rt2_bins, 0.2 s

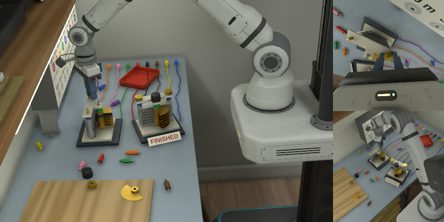R 644 -134 135, 0 0 -100, 51 -86 0, 26. Base. Camera 374 1312 924, 1 -85 -52, -100 3 -6

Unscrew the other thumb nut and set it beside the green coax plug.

0 128 127 122 128 128 133 255 128 128 128
